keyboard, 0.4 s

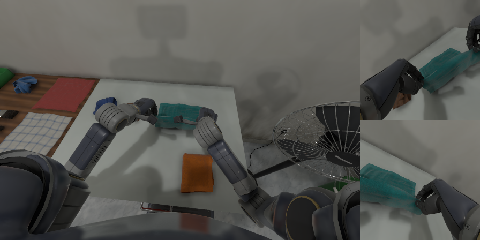R 93 532 333, -6 98 20, 32 -18 93, 0, tips 17 44 122, 20 60 126, 4 56 125, -13 51 121, -28 53 110. L -116 497 346, 17 98 14, -22 17 -96, 0, tips 15 -45 122, 19 -57 125, 4 -53 123, -13 -50 122, -28 -52 109. Base. Head 5 57. Camera 1432, 0 84 54, 100 0 0

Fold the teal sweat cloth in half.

R> d1 w8 k1 e1 L> d1 r1 w10 k1
